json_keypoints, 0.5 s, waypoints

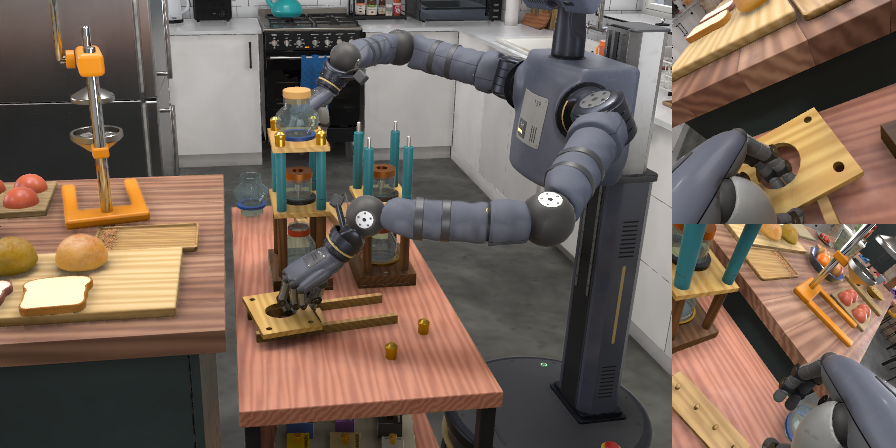R 606 -141 204, 0 0 -100, 94 35 0, 35, tips 15 22 124, 24 72 126, 6 72 125, -10 40 66, -21 39 60. L 694 334 28, 3 -20 -98, -99 -16 0, 20, tips 15 -27 124, 24 -62 126, 6 -62 125, -10 -40 64, -21 -39 58. Base. Camera 865 1621 699, -17 -92 -36, -98 18 0
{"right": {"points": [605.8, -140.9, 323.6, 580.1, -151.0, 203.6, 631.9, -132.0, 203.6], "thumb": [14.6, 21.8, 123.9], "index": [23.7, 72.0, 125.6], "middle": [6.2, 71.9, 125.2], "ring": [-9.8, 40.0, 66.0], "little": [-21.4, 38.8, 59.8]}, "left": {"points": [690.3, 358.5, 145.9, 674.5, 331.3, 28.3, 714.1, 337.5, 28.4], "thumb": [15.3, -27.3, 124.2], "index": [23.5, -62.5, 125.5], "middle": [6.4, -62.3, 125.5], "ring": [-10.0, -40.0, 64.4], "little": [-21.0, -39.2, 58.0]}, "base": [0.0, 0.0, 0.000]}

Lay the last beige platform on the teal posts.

{"right": {"points": [605.9, -141.0, 323.6, 580.1, -151.1, 203.6, 632.0, -132.0, 203.6], "thumb": [14.7, 21.6, 123.9], "index": [23.5, 72.6, 125.6], "middle": [6.2, 72.4, 125.2], "ring": [-9.9, 40.2, 65.3], "little": [-21.2, 38.8, 59.9]}, "left": {"points": [686.0, 358.0, 174.0, 677.9, 332.1, 56.5, 702.0, 335.7, 56.5], "thumb": [17.4, -49.5, 117.2], "index": [22.0, -52.0, 121.5], "middle": [5.6, -50.3, 120.5], "ring": [-9.8, -39.8, 58.7], "little": [-20.3, -39.3, 54.2]}}
